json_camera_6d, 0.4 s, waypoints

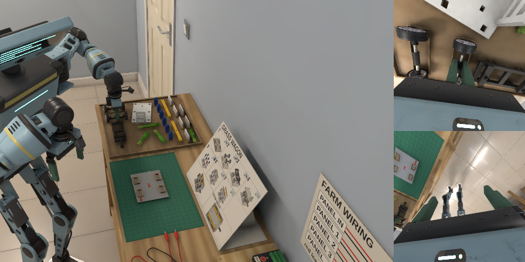R -412 113 1321, -4 81 59, -42 52 -74, 110. L -405 -73 2088, -4 81 59, 30 57 -76, 11. Base. Camera 1220, 5 -81 -59
{"right": {"position": [-0.412, 0.113, 1.321], "rotation": [0.905, 0.282, -0.318, -0.423, 0.521, -0.741], "gripper": 0.110}, "left": {"position": [-0.405, -0.073, 2.088], "rotation": [0.955, -0.144, 0.261, 0.296, 0.572, -0.765], "gripper": 0.011}, "base": [0.000, 0.000, 0.000]}

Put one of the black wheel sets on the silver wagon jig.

{"right": {"position": [-0.412, 0.113, 1.321], "rotation": [0.905, 0.283, -0.317, -0.422, 0.520, -0.742], "gripper": 0.110}, "left": {"position": [-0.404, -0.077, 2.085], "rotation": [0.953, -0.142, 0.269, 0.300, 0.576, -0.761], "gripper": 0.000}, "base": [0.000, 0.000, 0.000]}
